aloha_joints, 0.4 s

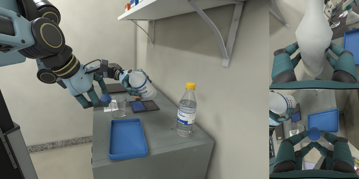R joints 91 2 -104 101 -105 42 -15, 349 204 194, 7 57 -82, 53 -72 -46, 25, tips 19 -20 130, 19 21 131, -19 5 130, -19 -5 130. L joints -32 6 50 110 108 -59 -35, 372 442 167, 95 -27 -12, -28 -70 -65, 58, tips 18 37 131, 19 -37 131, -19 -39 131, -19 38 131. Torso joints 863. Camera 640 -81 387, -47 80 -38, 86 51 0
[-0.551, 0.098, 0.864, 1.924, 1.878, -1.031, -0.603, 0.52, 0.018, 0.037, 0.131, 0.019, -0.037, 0.131, -0.019, -0.039, 0.131, -0.019, 0.038, 0.131, 1.596, 0.041, -1.824, 1.757, -1.832, 0.732, -0.263, 0.22, 0.019, -0.020, 0.130, 0.019, 0.021, 0.131, -0.019, 0.005, 0.130, -0.019, -0.005, 0.130, 0.863]

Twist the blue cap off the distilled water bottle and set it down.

[-0.509, 0.200, 0.998, 1.609, 2.012, -1.302, -0.982, 0.39, 0.019, 0.009, 0.124, 0.018, 0.006, 0.115, -0.020, 0.006, 0.115, -0.020, -0.007, 0.114, 1.290, 0.027, -1.780, 1.768, -2.137, 0.772, 0.726, 0.09, 0.019, 0.006, 0.118, 0.020, -0.021, 0.105, -0.019, -0.031, 0.100, -0.019, 0.031, 0.100, 0.863]
